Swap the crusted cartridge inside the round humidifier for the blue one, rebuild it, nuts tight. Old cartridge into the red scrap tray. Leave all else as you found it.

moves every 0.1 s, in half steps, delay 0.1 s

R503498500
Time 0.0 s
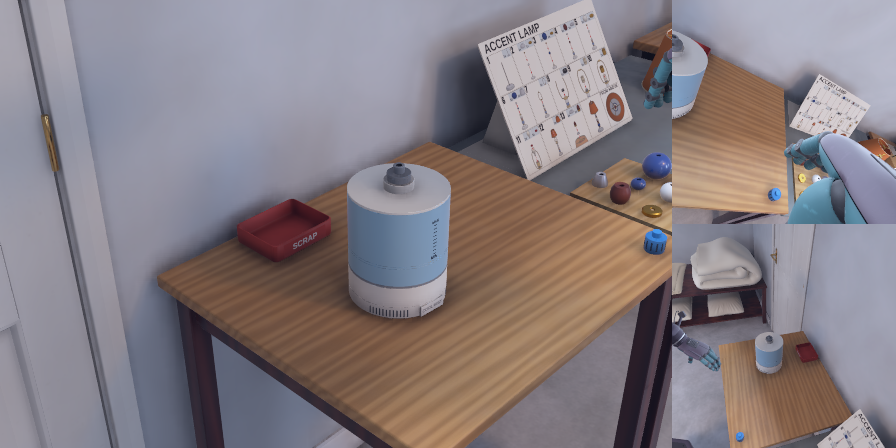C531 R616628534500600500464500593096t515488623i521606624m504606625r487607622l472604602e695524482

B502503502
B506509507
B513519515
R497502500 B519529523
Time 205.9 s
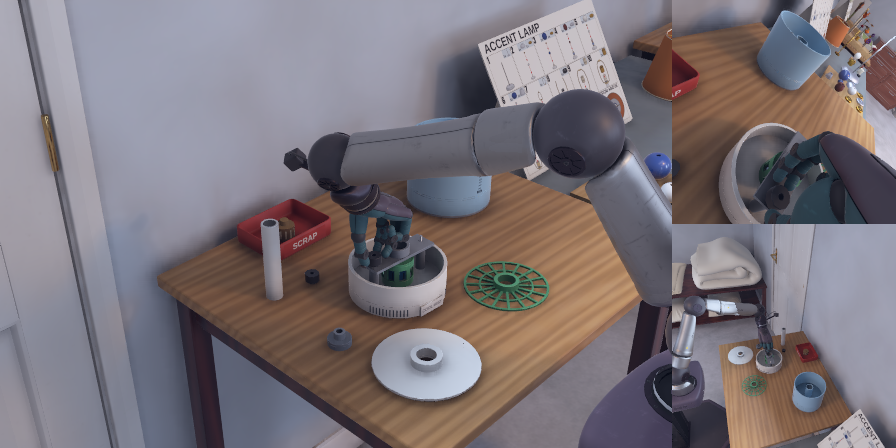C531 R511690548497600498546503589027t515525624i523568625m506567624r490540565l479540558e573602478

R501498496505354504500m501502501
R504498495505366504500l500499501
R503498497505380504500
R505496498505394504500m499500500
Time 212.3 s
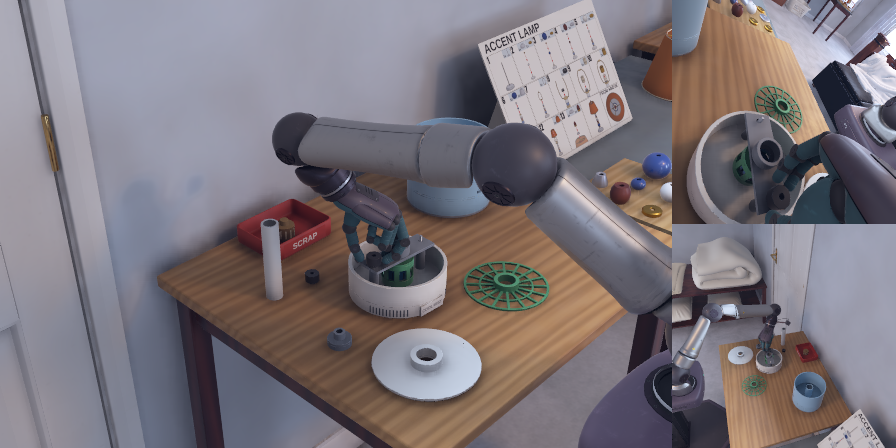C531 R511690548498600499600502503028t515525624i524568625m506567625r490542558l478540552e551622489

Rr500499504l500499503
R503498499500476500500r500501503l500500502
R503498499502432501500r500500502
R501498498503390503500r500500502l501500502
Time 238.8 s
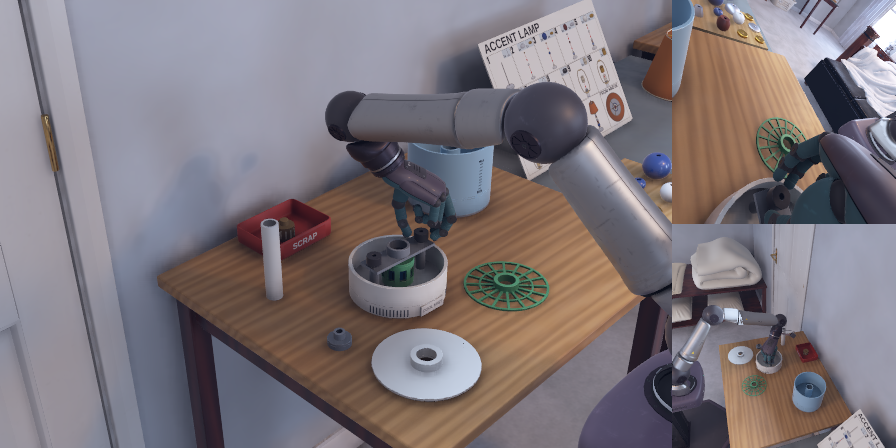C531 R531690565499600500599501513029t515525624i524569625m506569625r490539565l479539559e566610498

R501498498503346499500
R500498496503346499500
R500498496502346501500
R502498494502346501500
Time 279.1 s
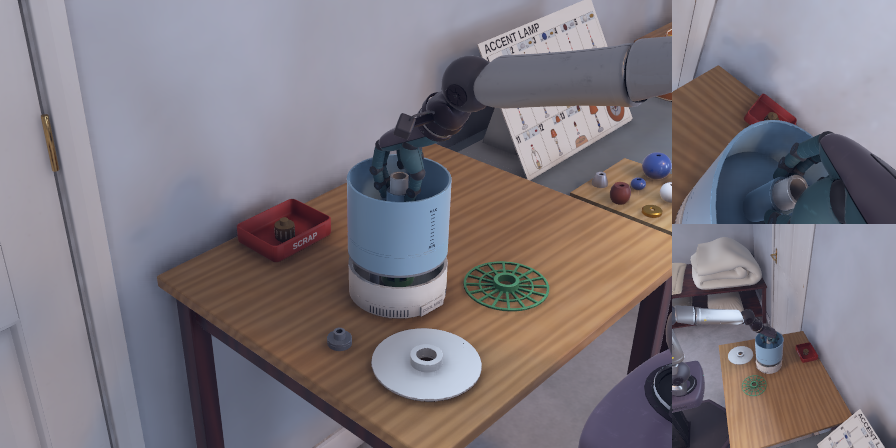C531 R521667556500600500431500572028t516525624i524568625m506569625r490542556l478542551e609591485

R503498499
R503500499
R503506499
R503508499
R503510499
R502510501
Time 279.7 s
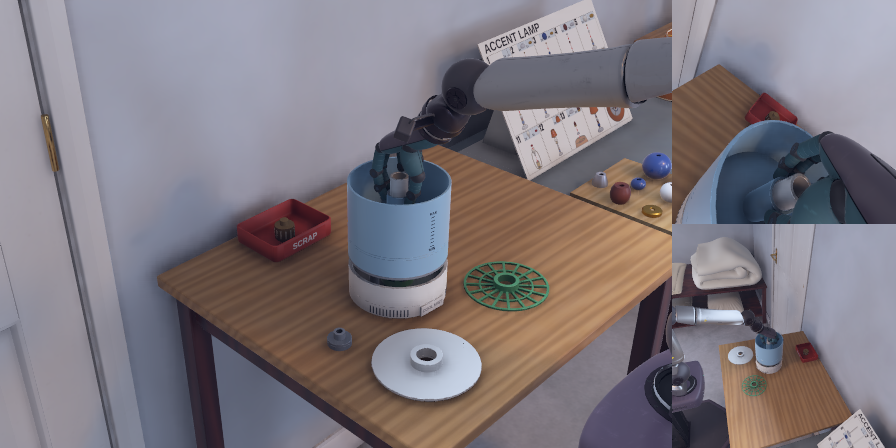C531 R521669556500600500431500572028t516525624i524568625m506569625r490542556l478542551e609591485

R502510501
R504510501
R504508500
R504506500
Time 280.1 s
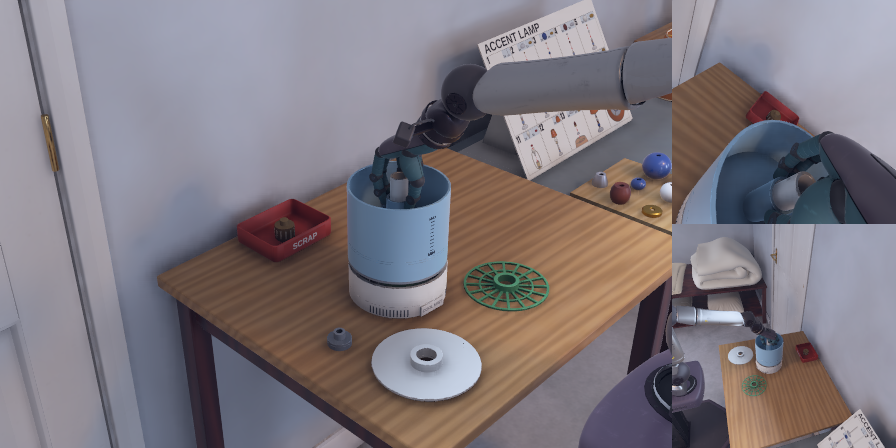C531 R521671556500600500431500572028t516525624i524568625m506569625r490542556l478542551e608591485

R503506499t502532488i499485496m499485494
hold
R503504499
R503502499
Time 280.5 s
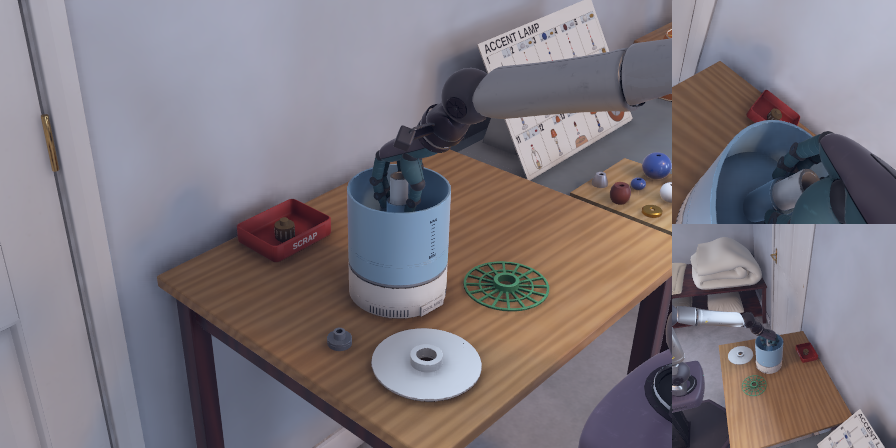C531 R521672556500600500431500572028t515525624i525568625m506569625r490542556l478542551e608591486

hold
hold
R503498499501500498500
hold
hold
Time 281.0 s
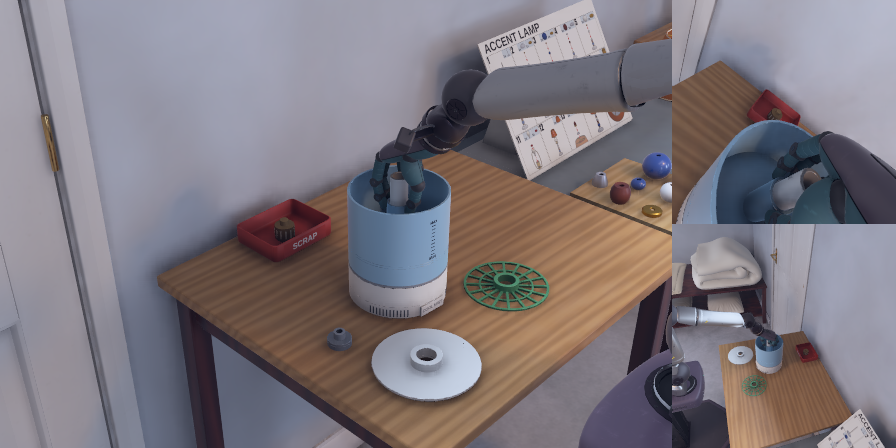C531 R521672556500600500431500572028t515525624i525568625m506569625r490542556l478542551e608592486

R503498499500500500500
R503500499t502524492i498489497m500488496
Rt501508498i499496499m500496499
Rt500499500i500501500m500501500
Rt500497500i500503500m500503500
Rt500497500i500503500m500503500
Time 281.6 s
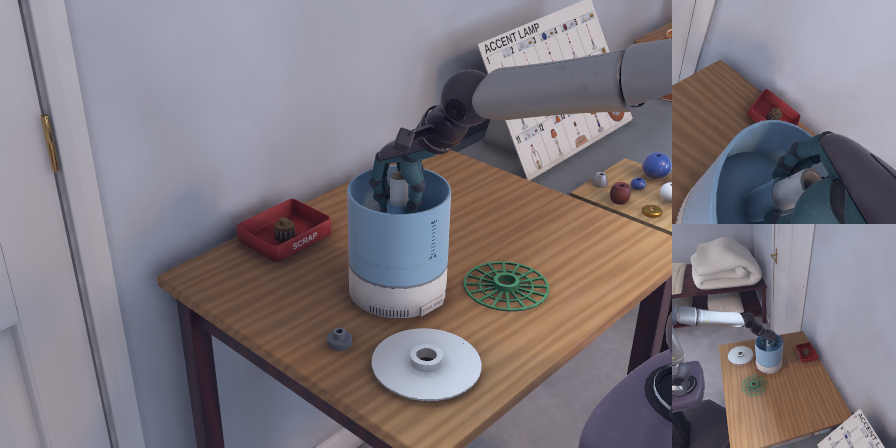C531 R521672556500600500431500572033t515523624i525570625m506572625r490542556l478542551e608592486

hold
R502496501t500495500i500504500m500504500r500499501l500499501
R502486501m500502500r500497503l501497503
R502472501i499503500r500499506l500499504
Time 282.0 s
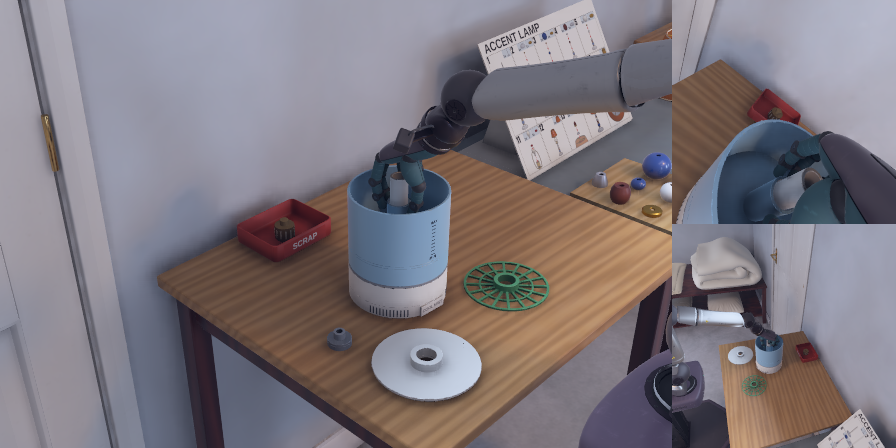C531 R521672556501600500431500572041t515519624i525574625m506575625r490541557l478540552e608592486

R503446499r500499505l500499503
R503424499l500501504
R503414499m501500500r500500502
R504420500499500502500r500500502l500500503
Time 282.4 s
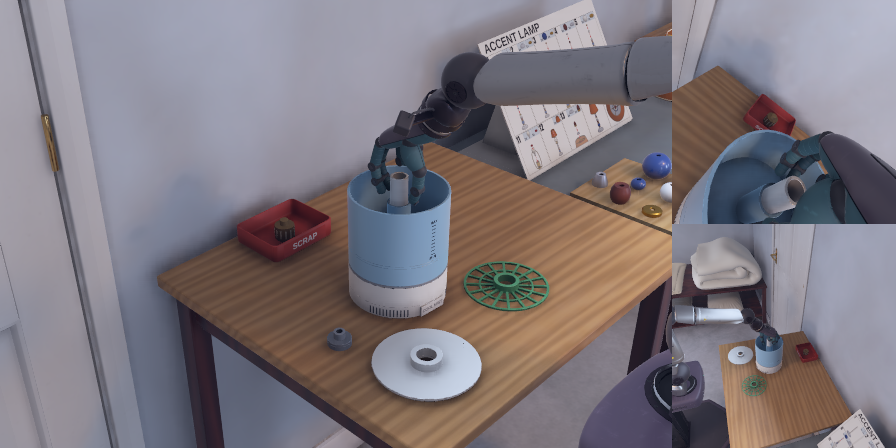C531 R521663556500600500431500572043t515518624i524576625m506575625r490540563l478540557e610591484

R504442500r500500502
R504462501r500500502
R502480501r500500502l501500501
hold
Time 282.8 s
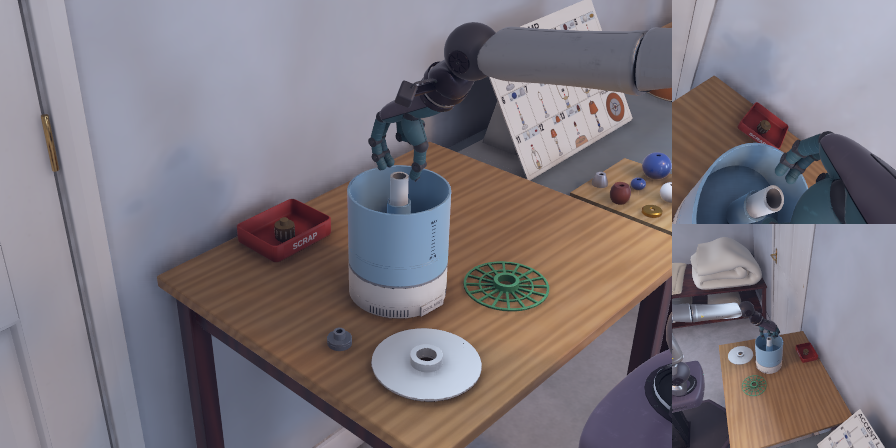C531 R521655556500600500431500572043t515517624i524576625m507575625r490540565l478539558e611591483

hold
hold
R517494500t500496500i500505500m500505500
R534492500
R570488501
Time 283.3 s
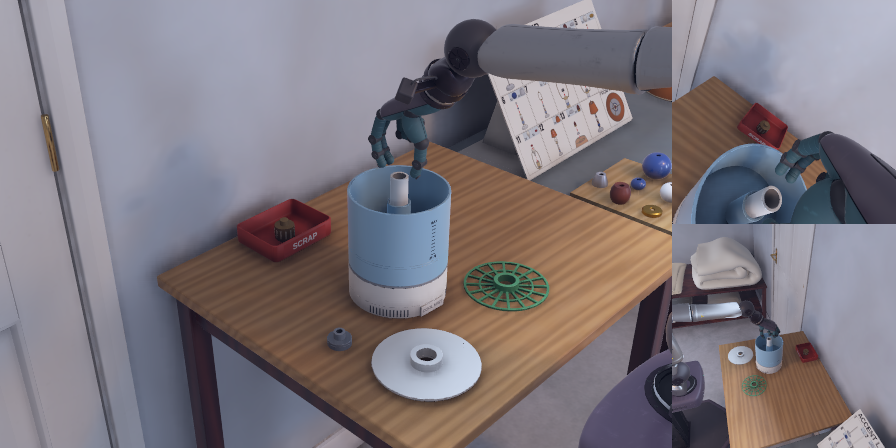C531 R522655556500600500431500572047t515516624i524578625m507578625r490540566l479540559e611591483

R602490502
R629498504
R642514505
R642538505
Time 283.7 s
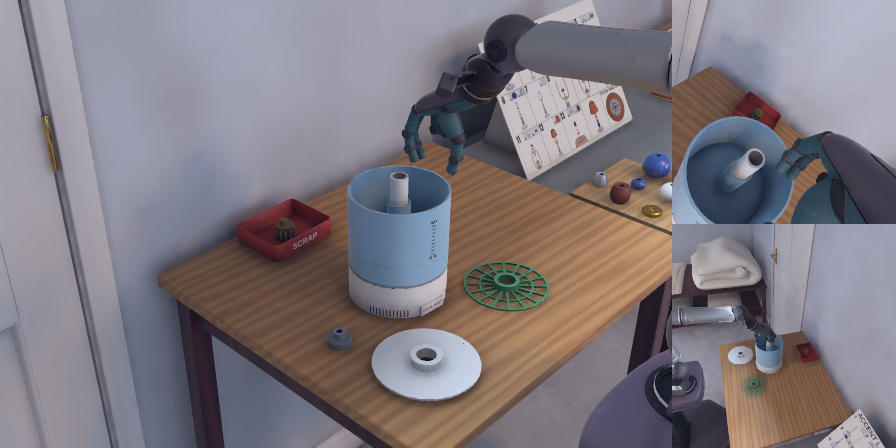C531 R537654556500600500431500572051t515514624i524580625m507580625r490540566l479540559e618591476

R633562504
R617588502
R595608502
R572626502
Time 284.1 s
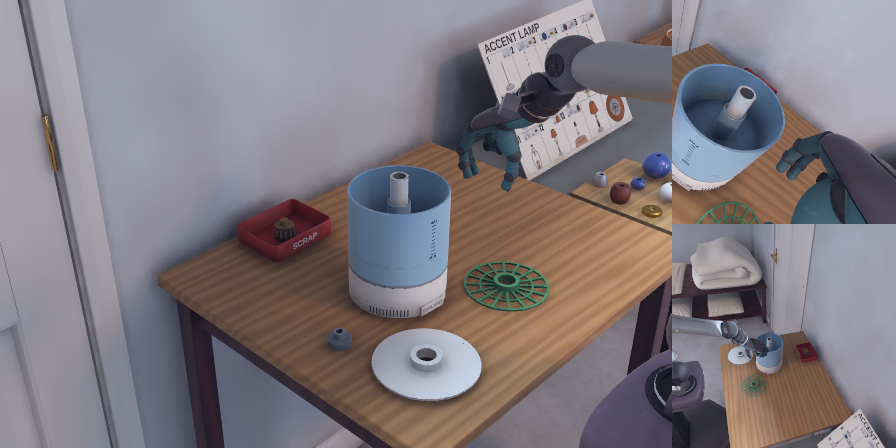C531 R557664557499600500431500572051t515514624i524580625m507580625r490540566l479540559e626592468

R553638501
R532642499
R520638499
R511624500
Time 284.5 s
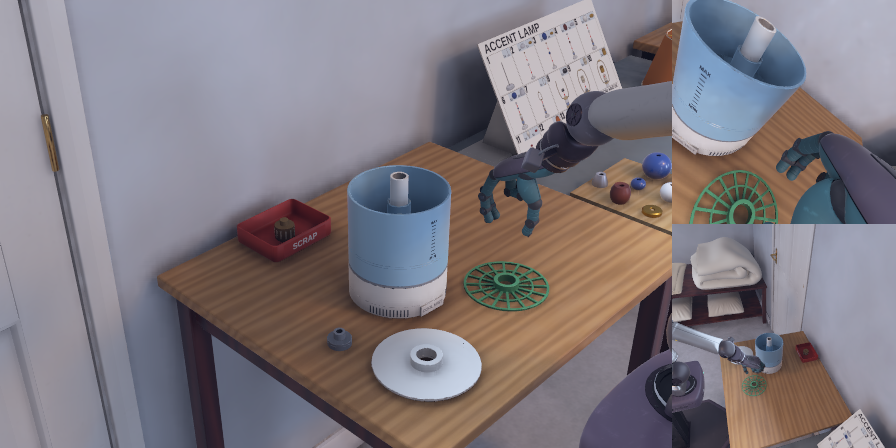C531 R566688557499600500431500572051t515514624i524580625m507580625r490540566l479540559e622591472

R506604500
R504576501
R504550501
R503528499
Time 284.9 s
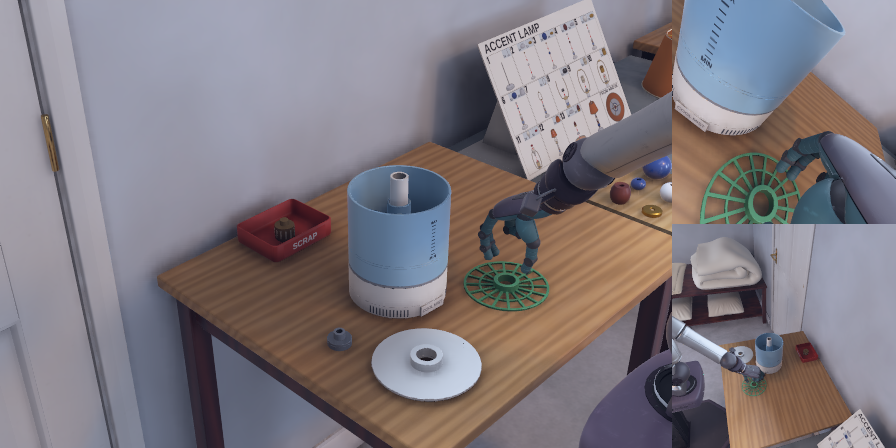C531 R566702557500600500431500572051t515514624i524580625m507580625r490540566l479540559e614591480

hold
hold
hold
hold
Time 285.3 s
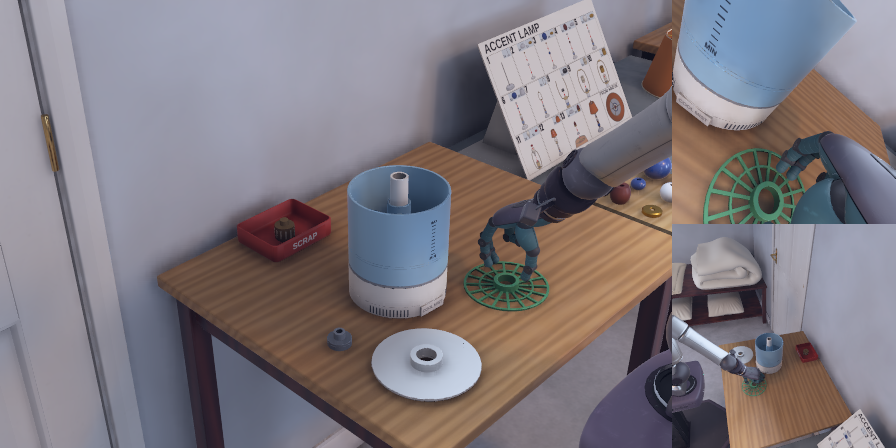C531 R566703557500600500431500572051t515514624i524580625m507580625r490540566l479540559e613591481

R500508500
R500516500t500502500i500499500
R500526500t501507500i499497500m500497500r500500499
R502528501t500505500i500495500m500495500r499500500
R503526499t500504500i500495500r500500501
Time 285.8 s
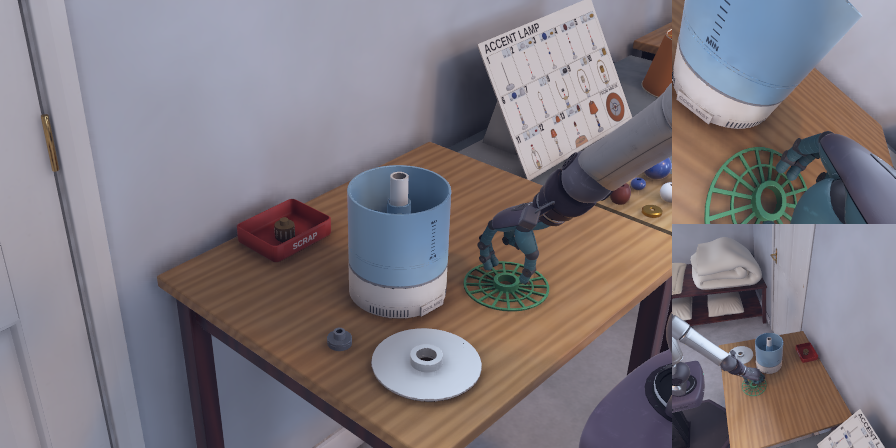C531 R566706557500600500431500572046t515517624i524579625m507579625r490540566l479540559e611591484

R503520499t500503500i500496500m500495500r500500501
R503512499i500495500m500495500
Rt500503500i500496500m500495500
Rt500498500i500499500m499500500
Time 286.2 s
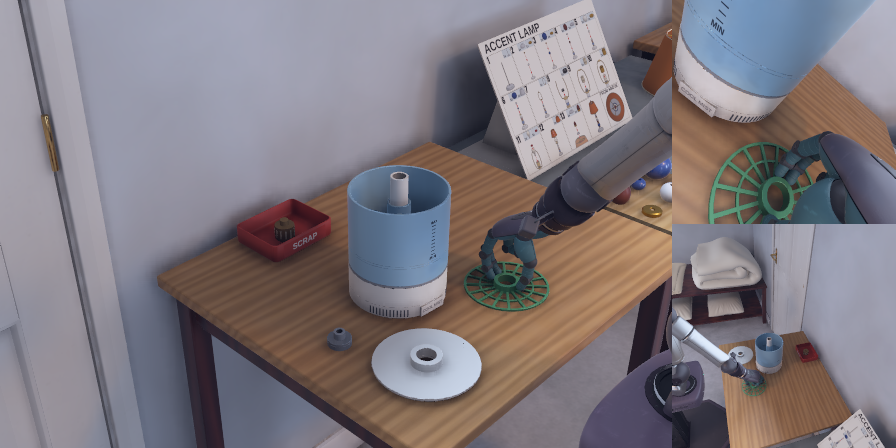C531 R566709557500600500431500572038t515520624i524573625m507573625r490540566l479540559e610591486

Rt500505500i500499500m500498500r500500499
Rt501512498i499496499m500495498r500500497l500500498
Rt501518497i499493499m500493498
Rr500500497l501500497
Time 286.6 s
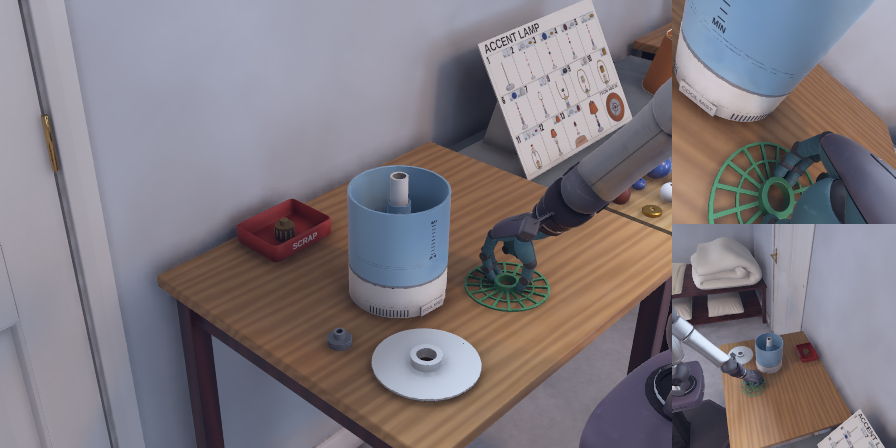C531 R566709557500600500431500572035t515522624i524572625m506572625r490540564l479540558e610591486

Rt501517497i499491499m500491498r500500497
Ri499491498r500500497l501501498
Rr500500497l500500498
Rt502517496r500500497l500500498e509500505
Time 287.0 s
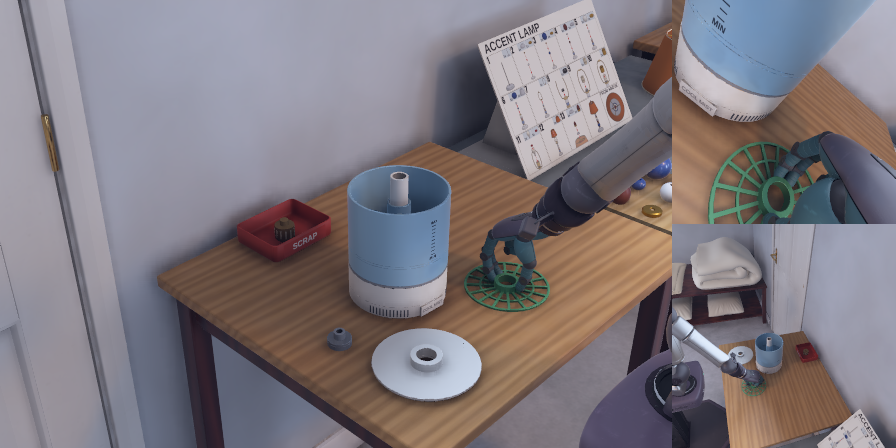C531 R566709557500600500431500572034t515522624i524572625m507571625r490540561l479540555e610591486

hold
Rr500501497l500501498e516500508
hold
Re516500508
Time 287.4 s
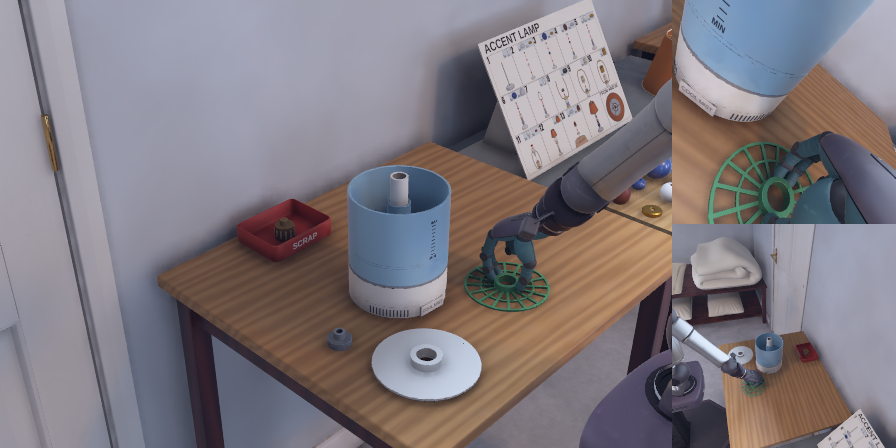C531 R566709557500600500431500572034t515522624i524572625m507571625r490540557l479541552e612591487

Rt501517496r500501499l500501499
R500500500e516500508
R500488500
R500472500r499501499l500500499
